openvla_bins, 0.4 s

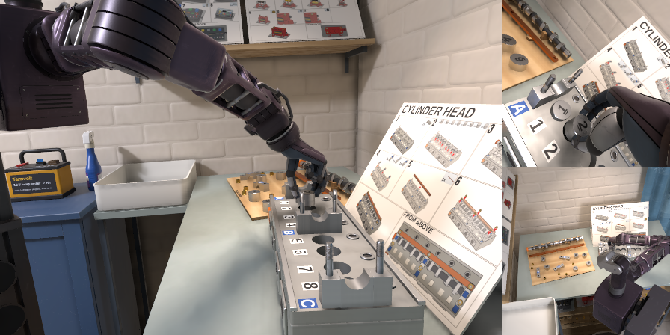R 111 49 661, 5 98 20, 94 -12 32, 28, tips 13 19 104, 20 59 105, 6 59 105, -8 36 47, -18 35 43. Base. Camera 294, -5 -98 -21

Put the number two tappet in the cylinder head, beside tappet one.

129 132 129 130 128 127 42 128 128 128 128 128 128 128 128 128 128 128 128 128 128 128 128 128 128
